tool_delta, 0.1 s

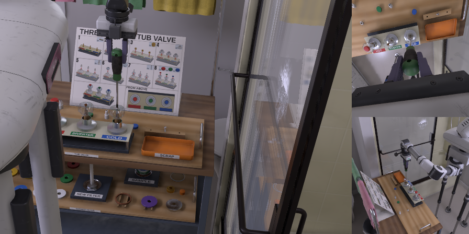R -140 537 1206, 0 100 0, 100 0 -5, 31. Base. Camera 1700, 3 52 85, 100 -7 0

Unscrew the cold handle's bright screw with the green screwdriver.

R500499503500500442491 B500500500
